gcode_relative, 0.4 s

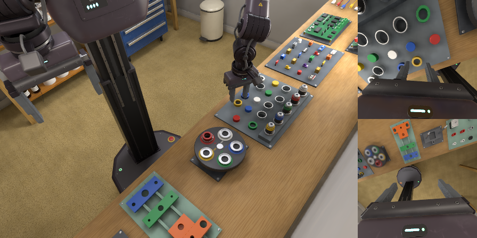R 394 -205 1258, 0 0 -100, 0 -100 0, 110. L 342 318 899, 0 0 -100, -26 -97 0, 42. Base. Camera 813 -184 1581, -58 29 -76, 55 83 -10

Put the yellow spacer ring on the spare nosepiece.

T2 G91 G1 X-0.8 Y-0.2 Z-20.1
